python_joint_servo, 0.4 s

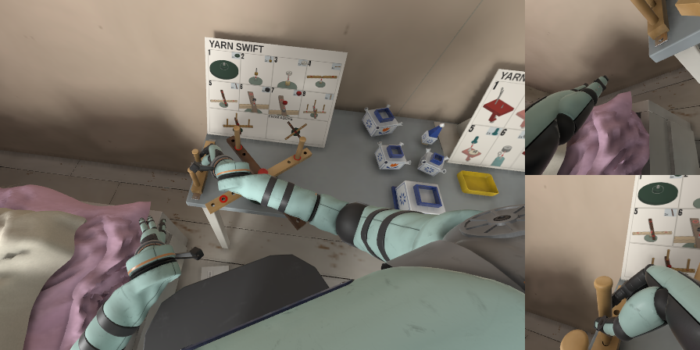R joints 26 13 -43 87 0 -57 123, 526 13 79, 34 63 -70, 88 -48 0, 4, tips 13 28 105, 13 52 105, 6 36 58. L joints 1 24 -46 124 15 -115 98, 313 164 52, -4 13 -99, -96 -27 1, 25, tips 47 -87 63, 23 -121 81, 4 -129 85. Torso joints 279. Base. Camera 111 -16 670, 45 -20 -87, -33 -94 4
right.servo_j([0.462, 0.220, -0.759, 1.526, 0.005, -0.995, 2.147])
right.gripper.move(0.004)
right.move_thumb(0.013, 0.028, 0.105)
right.move_index(0.013, 0.052, 0.105)
right.move_middle(0.006, 0.036, 0.058)
left.servo_j([0.024, 0.416, -0.800, 2.165, 0.262, -2.013, 1.706])
left.gripper.move(0.025)
left.move_thumb(0.047, -0.087, 0.063)
left.move_index(0.023, -0.121, 0.081)
left.move_middle(0.004, -0.129, 0.085)
torso.move(0.279)
base.move(0.000, 0.000, 0.000)

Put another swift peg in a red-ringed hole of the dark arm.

right.servo_j([0.499, 0.352, -0.702, 1.742, 0.380, -1.201, 2.023])
right.gripper.move(0.000)
right.move_thumb(0.013, 0.033, 0.104)
right.move_index(0.014, 0.047, 0.104)
left.servo_j([0.025, 0.415, -0.800, 2.163, 0.261, -2.013, 1.707])
left.gripper.move(0.024)
